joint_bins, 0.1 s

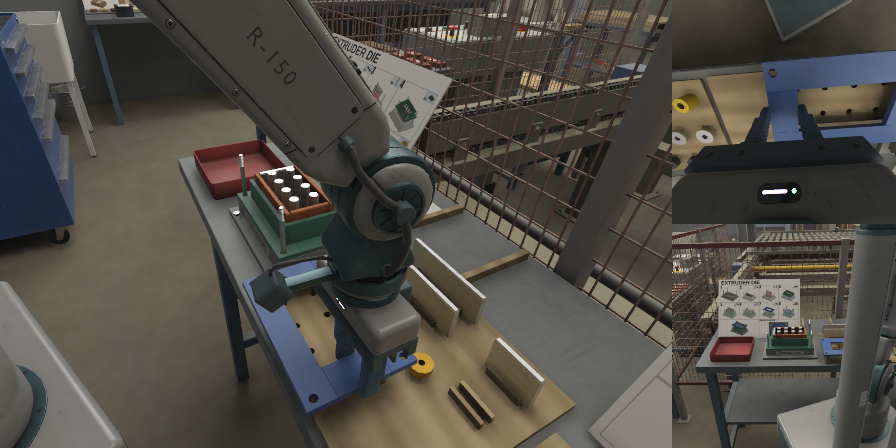R joints 59 20 22 124 -13 39 -7, 367 -260 57, 0 0 -100, 36 93 -1, 40. Torso joints 504. Base. Camera 143 -404 427, 64 51 -57, 64 -76 3

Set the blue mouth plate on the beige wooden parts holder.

127 132 127 127 127 126 129 61 128 128 128 128
